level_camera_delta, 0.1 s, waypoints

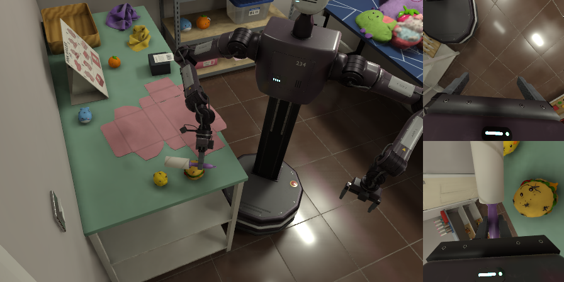R 1 1121 851, -7 71 -70, 8 71 70, 21. L 656 1206 747, -3 100 0, 87 3 -49, 110. Base. Camera 2015, 3 75 66, 100 -4 0

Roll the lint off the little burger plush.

R500499500500500500479 L488500496499515504500 B500500500
